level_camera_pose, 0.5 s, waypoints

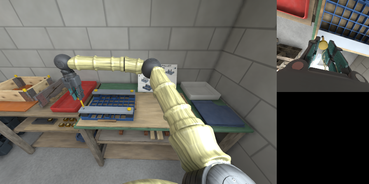R -405 405 538, 0 100 0, 100 0 -3, 27. Base. Head -31 35. Camera 628, 0 57 82, 100 0 0
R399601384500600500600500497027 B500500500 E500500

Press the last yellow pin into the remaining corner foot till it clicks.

R398609384499600500600501497021 E501500
